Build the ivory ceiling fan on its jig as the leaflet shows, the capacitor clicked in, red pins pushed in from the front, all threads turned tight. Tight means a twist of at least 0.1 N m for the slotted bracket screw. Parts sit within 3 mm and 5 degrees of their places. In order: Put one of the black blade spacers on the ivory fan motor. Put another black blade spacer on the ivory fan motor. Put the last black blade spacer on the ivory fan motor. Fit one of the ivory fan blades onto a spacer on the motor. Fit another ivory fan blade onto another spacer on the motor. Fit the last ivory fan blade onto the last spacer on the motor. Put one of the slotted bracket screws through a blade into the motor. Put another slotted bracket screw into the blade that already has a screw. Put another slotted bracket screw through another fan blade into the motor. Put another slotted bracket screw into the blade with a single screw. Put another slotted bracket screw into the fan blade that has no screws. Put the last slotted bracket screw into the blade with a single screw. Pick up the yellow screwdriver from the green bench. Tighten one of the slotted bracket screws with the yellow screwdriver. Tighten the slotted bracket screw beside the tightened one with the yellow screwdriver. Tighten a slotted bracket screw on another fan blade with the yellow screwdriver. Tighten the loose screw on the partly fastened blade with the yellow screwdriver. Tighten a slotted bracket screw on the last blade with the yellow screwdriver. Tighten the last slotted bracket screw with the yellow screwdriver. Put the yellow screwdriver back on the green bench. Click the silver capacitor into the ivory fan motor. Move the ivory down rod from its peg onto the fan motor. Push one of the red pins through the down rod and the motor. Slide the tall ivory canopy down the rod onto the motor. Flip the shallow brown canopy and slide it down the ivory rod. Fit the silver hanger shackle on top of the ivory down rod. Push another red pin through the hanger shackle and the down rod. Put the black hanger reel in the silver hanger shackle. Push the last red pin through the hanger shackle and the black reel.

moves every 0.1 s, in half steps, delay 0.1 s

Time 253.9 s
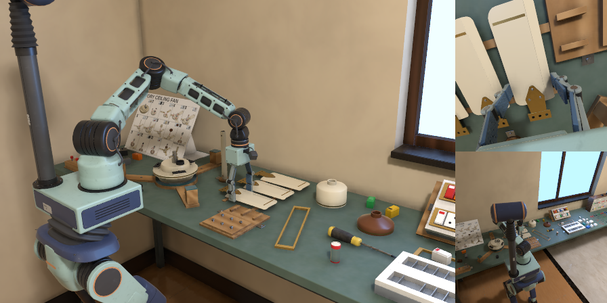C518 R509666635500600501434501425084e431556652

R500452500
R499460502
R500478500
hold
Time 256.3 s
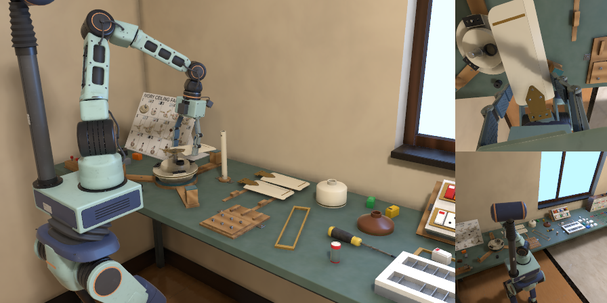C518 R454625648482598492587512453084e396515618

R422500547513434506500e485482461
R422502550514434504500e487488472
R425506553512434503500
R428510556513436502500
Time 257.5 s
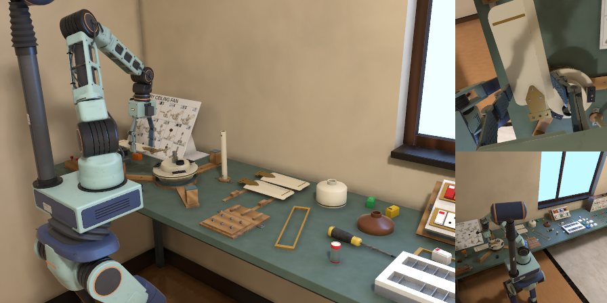C518 R409635684495600496549506587084e383517620

R480560530507450493500
R490552515505470496500
R497538505503488499500
R500520500
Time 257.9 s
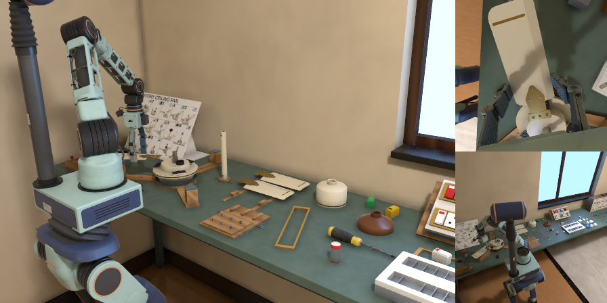C518 R405647690500600499521500598084e382522626

hold
R501500498500500500500
hold
hold
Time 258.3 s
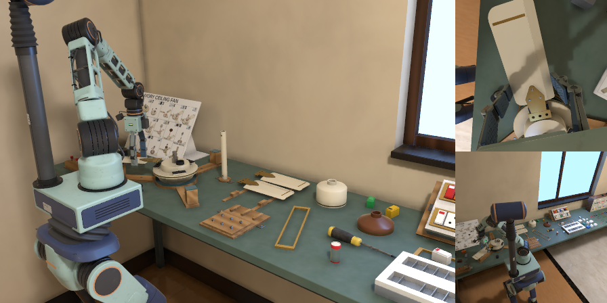C518 R405649689500600500520500598084e382522626

R500504500e493504500
R500508500502500501500
R498510499
R499510497
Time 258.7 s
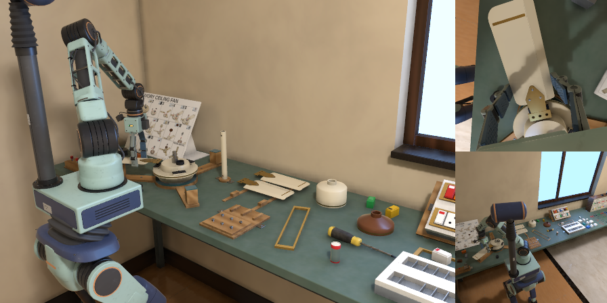C518 R405650689500600500520500598084e382523627

R499510497
R500510500
R500508500
R500508500
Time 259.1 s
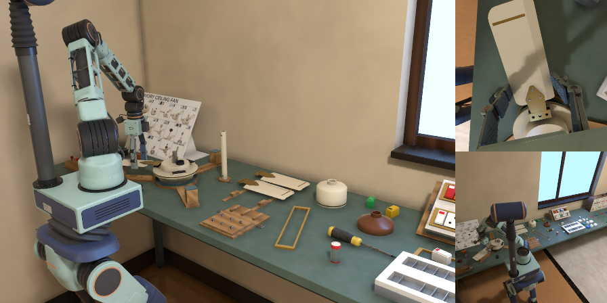C518 R405652689500600500520500598084e382524628

hold
R500502500
R500500500501498498500
hold
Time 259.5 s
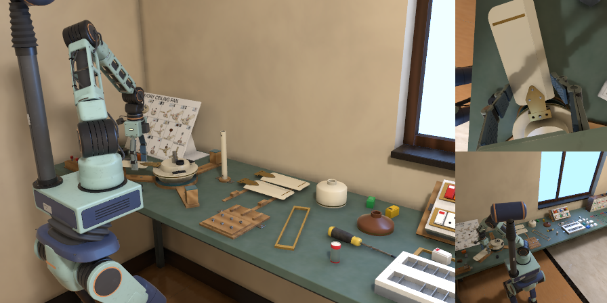C518 R405653689500600501520500598084e382524628

R500500500500500500512
hold
hold
hold
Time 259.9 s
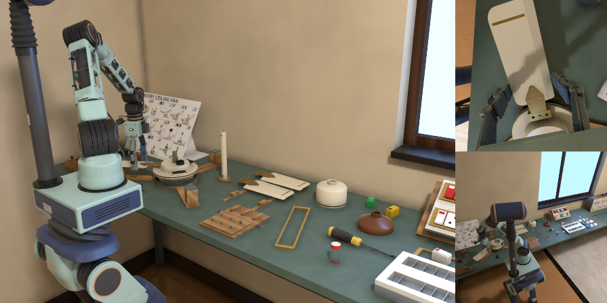C518 R405653689500600501520499598097e382524628

hold
R500488500
R501466498
R504444493500512500500
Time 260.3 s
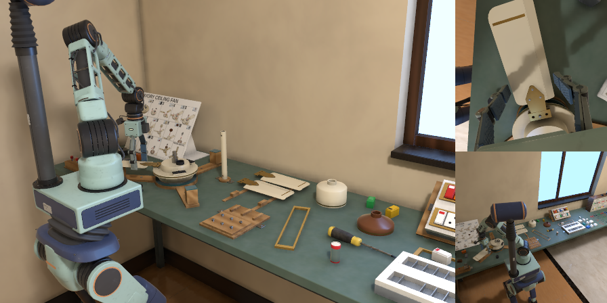C518 R405651689500600501519499598096e382522626

R509432487498534503496
R518434476497550505500e502476463
R529446466494560506500e505478467
R537460457494564506500e510482473
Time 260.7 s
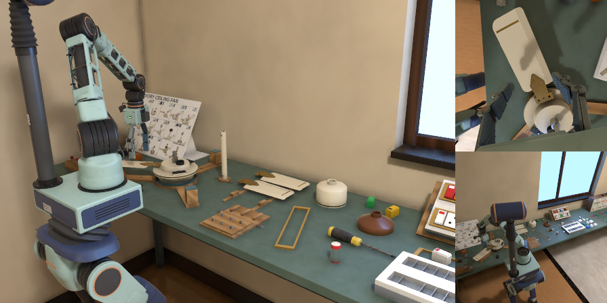C518 R408637685497600500546501589092e383516618

R546470456494566506500
R551478455492566505500
R556484455492566502500
R560488456492564502500
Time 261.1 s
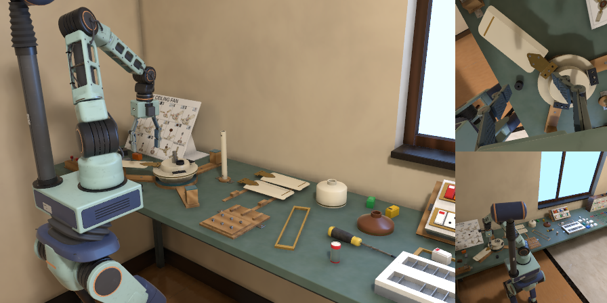C518 R419631675493600498583507555092e387513613

R562490457492564502500e508500503
R568494458493564500500e504506512
R569498459491564499500
R575500463491566499500
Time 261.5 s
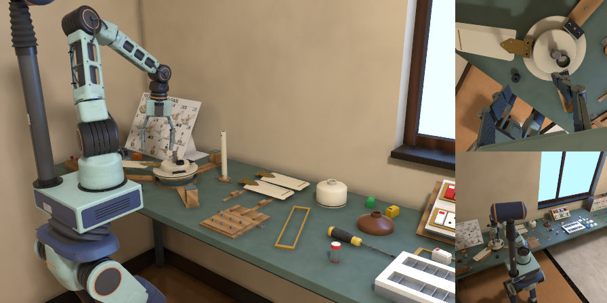C518 R433629666490599497599510508092e389513615

R577502466491564499500
R580504469492564497500
R582506470492564497500e518528550
R585508472491566496500e522536557
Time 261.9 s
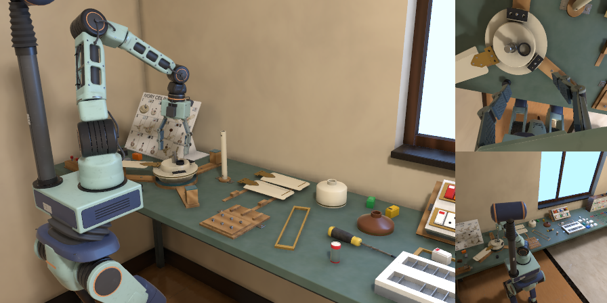C518 R451630658488599496591509459092e393518624

R587510476491566496500e534538558
R591512478493564496500e542542556
R594514480494564494500
R596516484493566493500
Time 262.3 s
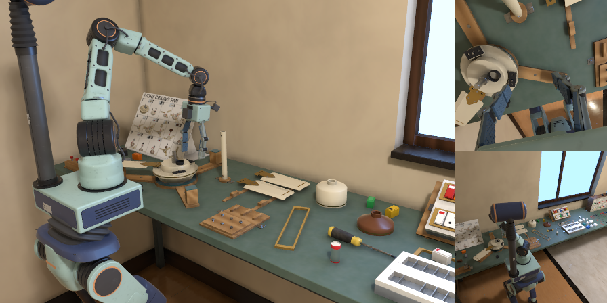C518 R468631654488599496565504424092e400525633

R598518490494566494500
R600522493495564492500
R600526496495564492500e568562539
R603528500498564492500e571566534
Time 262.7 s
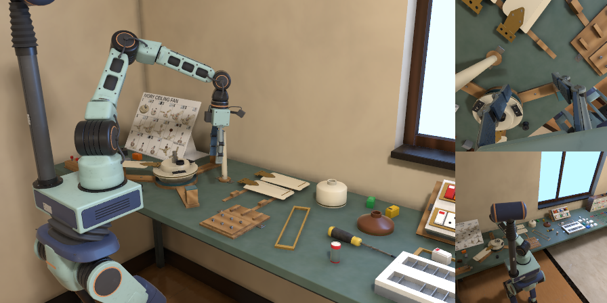C518 R492636651491600496514498401092e418540646

R605532504498564492500
R603538507499566490500
R599546512500566488500
R584552514503560488500
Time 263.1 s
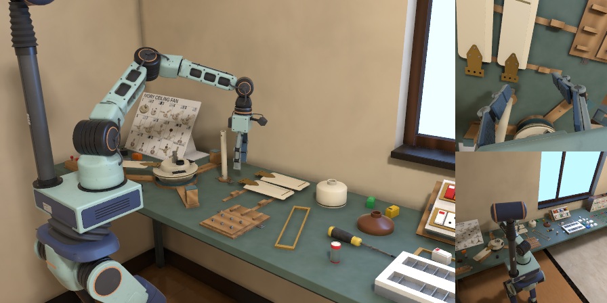C518 R515644652495600498464496407092e435555650

R563560513504552491500e538558508
R538556511503538492500
R517546506502518494500
R504526505
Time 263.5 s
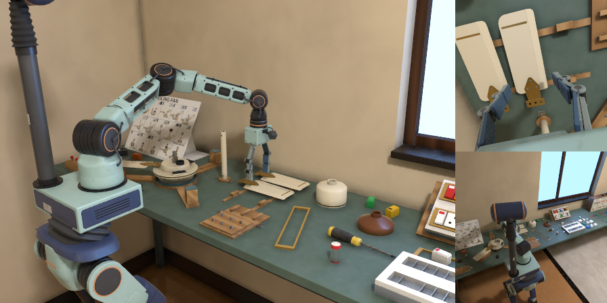C518 R527657654499600500434500424092e442565651

R500510500
hold
hold
R499502502
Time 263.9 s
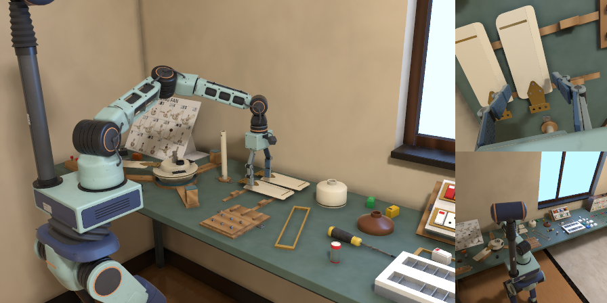C518 R527659654501600501434501425092e442566651

R497514501
R497528501
R498532499
R498528499500502500500
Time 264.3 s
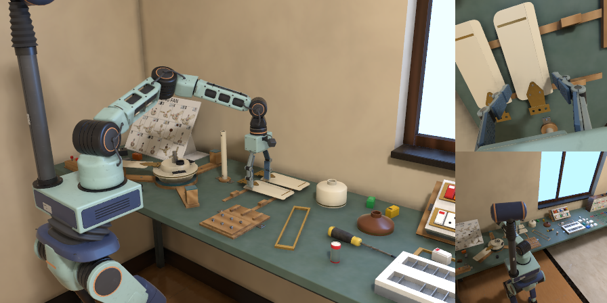C518 R526663655500600501434501425092e442568652

R498516499
hold
hold
R500500500500500500488
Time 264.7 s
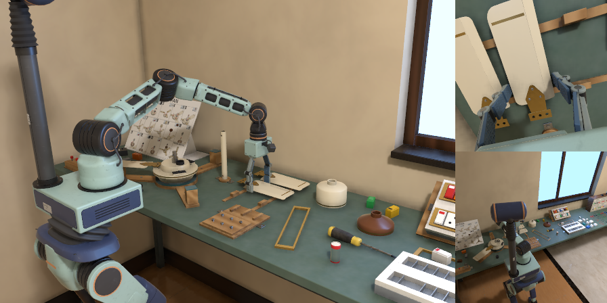C518 R526666654500600501434501425092e442569652

hold
hold
hold
hold
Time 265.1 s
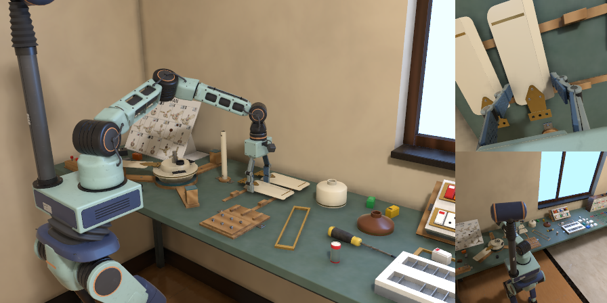C518 R526666655500600501434501425084e442569652

R500500500500500500495
R500488500
R500466500e493488500
R500452500
R500456500
